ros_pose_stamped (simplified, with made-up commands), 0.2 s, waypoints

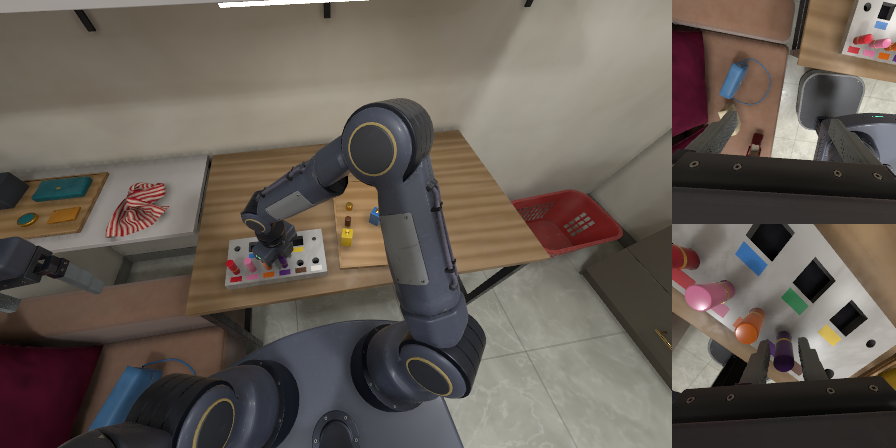R 382 56 67, -1 -1 -100, 68 -73 0, 33. L 271 385 322, 0 0 -100, 0 -100 0, 110. Camera 41 -15 705, 55 -14 -83, -24 -97 0
right_pose: {position: {x: 0.3822, y: 0.0561, z: 0.0672}, orientation: {x: 0.931, y: 0.365, z: -0.004, w: 0.002}}
right_gripper: {position: 0.0333}
left_pose: {position: {x: 0.2712, y: 0.3849, z: 0.3215}, orientation: {x: 1.000, y: 0.000, z: -0.001, w: 0.000}}
left_gripper: {position: 0.1100}

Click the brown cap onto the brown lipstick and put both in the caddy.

right_pose: {position: {x: 0.3820, y: 0.0563, z: 0.0735}, orientation: {x: 0.931, y: 0.365, z: -0.004, w: 0.002}}
left_pose: {position: {x: 0.2710, y: 0.3849, z: 0.3216}, orientation: {x: 1.000, y: 0.000, z: 0.000, w: 0.000}}
